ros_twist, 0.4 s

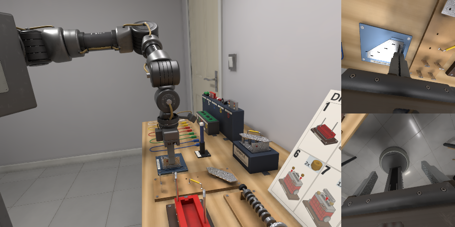R 355 -154 298, 0 0 -100, 0 -100 0, 110. L 515 300 30, 0 0 -100, 44 -90 0, 2. Base. Camera 721 -258 358, -32 91 -27, 95 31 -8

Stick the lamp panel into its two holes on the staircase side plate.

right_twist: {linear: {x: 0.000, y: 0.000, z: 0.000}, angular: {x: 0.00, y: 0.00, z: 0.00}}
right_gripper: {position: 0.110}
left_twist: {linear: {x: 0.001, y: 0.000, z: -0.027}, angular: {x: 0.00, y: 0.00, z: 0.00}}
left_gripper: {position: 0.000}
cmd_vel: {linear: {x: 0.000, y: 0.000}, angular: {z: 0.000}}
